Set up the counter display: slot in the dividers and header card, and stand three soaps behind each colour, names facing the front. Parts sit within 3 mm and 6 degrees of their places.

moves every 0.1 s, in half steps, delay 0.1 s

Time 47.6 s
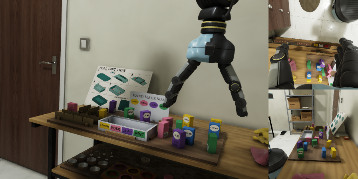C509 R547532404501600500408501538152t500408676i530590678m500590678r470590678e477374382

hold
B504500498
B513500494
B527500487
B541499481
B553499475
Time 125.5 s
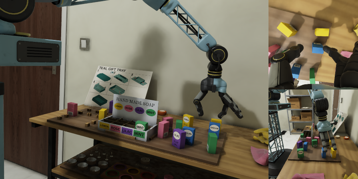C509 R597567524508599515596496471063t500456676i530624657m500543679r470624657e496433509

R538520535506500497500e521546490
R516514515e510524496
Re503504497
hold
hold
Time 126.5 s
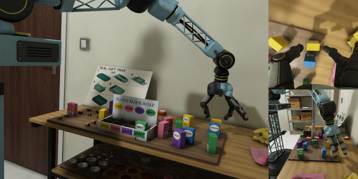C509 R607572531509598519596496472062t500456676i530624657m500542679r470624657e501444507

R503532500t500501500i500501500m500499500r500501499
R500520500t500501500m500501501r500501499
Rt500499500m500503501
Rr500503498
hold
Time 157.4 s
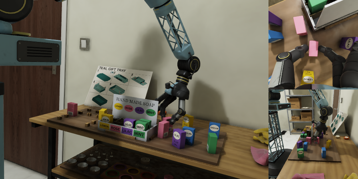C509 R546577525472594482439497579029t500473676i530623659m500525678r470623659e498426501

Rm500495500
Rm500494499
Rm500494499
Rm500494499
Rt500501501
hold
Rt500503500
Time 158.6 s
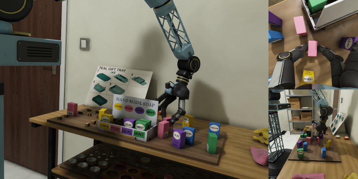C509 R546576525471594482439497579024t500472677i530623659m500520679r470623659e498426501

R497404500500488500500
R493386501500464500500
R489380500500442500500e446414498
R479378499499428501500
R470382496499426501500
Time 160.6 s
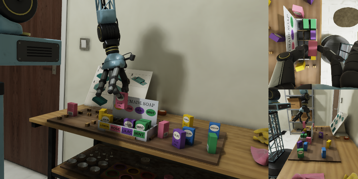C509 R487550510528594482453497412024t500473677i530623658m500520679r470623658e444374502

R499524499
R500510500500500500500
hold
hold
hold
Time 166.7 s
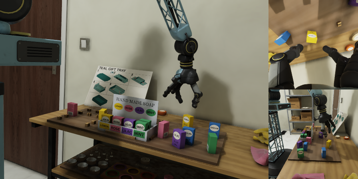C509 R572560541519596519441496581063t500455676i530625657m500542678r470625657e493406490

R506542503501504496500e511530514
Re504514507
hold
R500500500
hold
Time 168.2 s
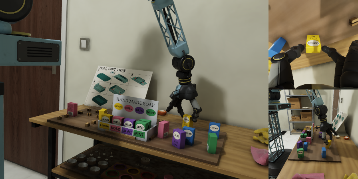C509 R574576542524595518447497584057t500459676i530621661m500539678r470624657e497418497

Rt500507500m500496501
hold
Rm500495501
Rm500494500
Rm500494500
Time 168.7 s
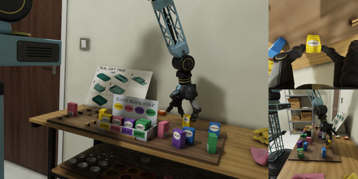C509 R574576542524595518447497584047t500464676i530619662m500535679r470624657e497418497

Rt500502500m500493500
Rt500503500m500493499
Rt500504499
Rt500506499
hold
Rt500507498
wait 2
R496486499
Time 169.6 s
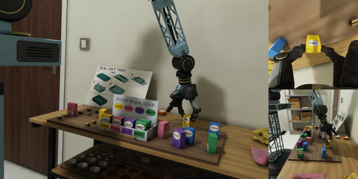C509 R574576542524595518447497584044t500465676i530618662m500532679r470624657e497418496

R487470499
R462454496500498500500
R431446491500494500500
R407438489500488500500
R394434485500482500500
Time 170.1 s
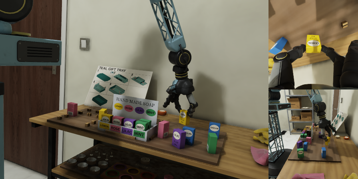C509 R567569541524595519445497584044t500466676i530618662m500533679r470624657e492409495

R385434485499480501500
R385434485499478501500
R385434488500478503500
R385434485500480503500
R385434485500480503500
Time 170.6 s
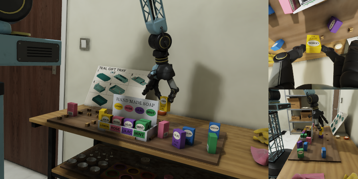C509 R539553538521595523432498573044t500466676i530618662m500533679r470624657e479388486

R385434488499480501500
R387434487499478501500
R387434487500478503500
R387434484500480503500
R385438485500480503500
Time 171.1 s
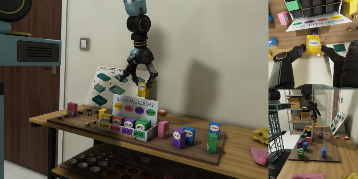C509 R511536535517595526420498560044t500466675i530618662m500533679r470624657e462370475

R383456488500480503500
R391486488500480503500
R425542491499486501500
R460592495499490501500
R486618500
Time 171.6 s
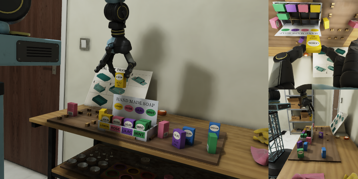C509 R484530532512595528412498547044t500466675i530618662m500533679r470624657e449361469

R497608500
R500580497e568560545
R499552499
R501526499
hold
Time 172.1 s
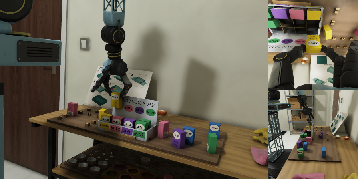C509 R482553532511595528411497545044t500466675i530618662m500533679r470624657e467376482

hold
R500498500
hold
R500502500500498500500
R500508500500496503500
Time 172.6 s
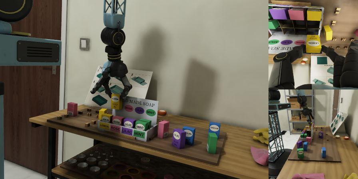C509 R482554532511595528411497545044t500466675i530618662m500533679r470624657e468377483

R501516501500494503500
R501522501
R499528499
R499532499
R501536499
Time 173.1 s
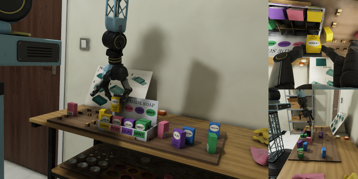C509 R482559532509596528409496542044t500466675i530618662m500533679r470624657e473381484

R500536500
R500534500
R499532499
R499528499
R500522500
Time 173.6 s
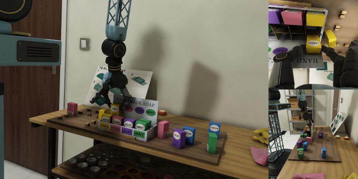C509 R482568532508595528409496542044t500466675i530618662m500533679r470624657e479389489

R500514500
hold
hold
hold
Rt500487501i500501499m500509501
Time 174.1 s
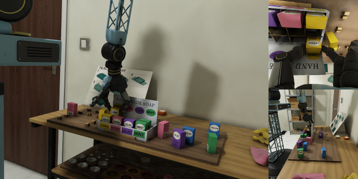C509 R483571532509595529409496542044t500466675i530618662m500533679r470624657e481392491

Rt500485502
Rt500485502m500509501
Rt500487500m500509501
Rt500491499m500509501
Rm500509500
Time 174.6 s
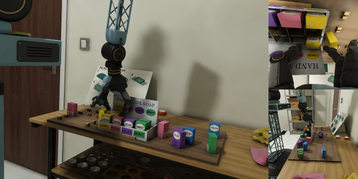C509 R482571532509595529409496542072t500449677i530616665m500545681r470624657e481392491

Rm500509500
Rm500509500
Rm500509500
Rm500509500
Rm500509499
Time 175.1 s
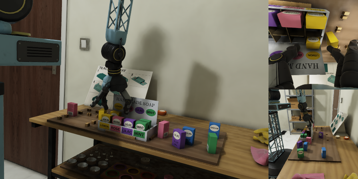C509 R483571532509595529409496542089t500445676i530616665m500558681r470624657e480392490

Rm500509499
hold
Rm500506499
Rm500505498
Rm500504498
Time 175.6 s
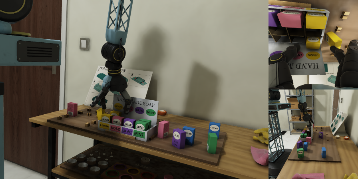C509 R482571532509595529409496542099t500446676i530616665m500568680r470624657e481392490

Rm500503499
Rm500502499
hold
R500498500t500495500i500509492m500499500
R499488501499504501500t500499500m500496500
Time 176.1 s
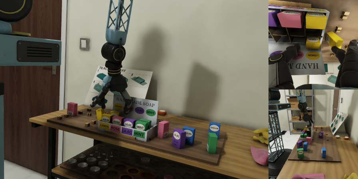C509 R482571532509595529409496542103t500445676i530616665m500572678r470624657e481392491

R496480501494512503500t500503500m500492500
R490476507489526506500t500506500m500490500
R483482511486536509500m500489500
R482486516485542510500m500489500
R479492516485546513500t500490500m500488500
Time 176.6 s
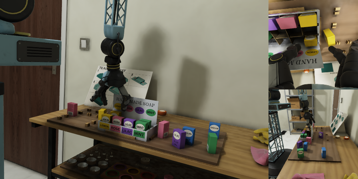C509 R480567533509598520419495559088t500448676i530621661m500560678r470624657e471387496

R477494517485546513500m500488500
R473498519483552517500m500488500
R470502521482560521500t500504500m500499500e426510570
R469506523485566527500t500501500m500499500e445518561
R468508521487568527500t500504500m500498500e469522545
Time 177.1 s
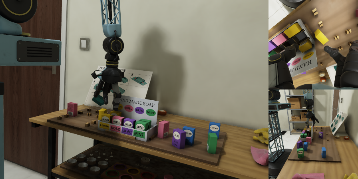C509 R474566537499600504455495589082t500441676i530621661m500547678r470624657e453386511

R473508519492562526500t500506500m500495500e497520525
R477510514494554523500t500509500e517520511
R483514511499538518500t500511500e525518503
R487516507500524511500t500502499m500495499e524518501
R490512504500512506500t500506499i500501499m500487498r500495504
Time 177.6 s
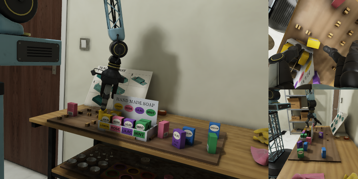C509 R467569541481598504501496600068t500451676i530621661m500543678r470624657e452390518

Rt500502500i500504496m500501500r500501500
Rt500501500m500504501r500501499
R501500499t500503500i500505496m500507501
hold
Ri500505496
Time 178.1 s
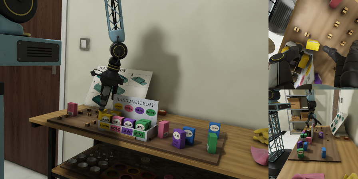C509 R467570541480598504504496600065t500453676i530622660m500541678r470624657e453392518

Rt500501500i500502498m500499500
R499512499t500504500m500497500
R499526499500502500500t500503500m500495500r500500501
R499536499500506500500t500501500m500499500r500501500
R499536499t500501500m500498500
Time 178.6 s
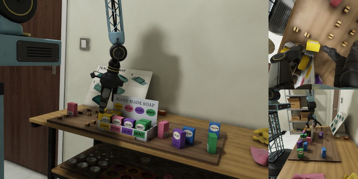C509 R467573541480598504505497600059t500457676i530622659m500539678r470625657e455394519

R499524499t500501500i500503497m500501500
R500510497500502500500
R500500500t500501500
Ri500504496
hold
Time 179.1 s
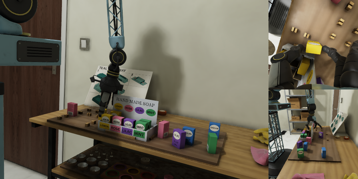C509 R466577541480598505508497600058t500458676i530622660m500539678r470625657e459398520

Rt500506500m500495500
hold
Rm500495500
Rt500502500m500495500
Rm500495500
Rm500495500
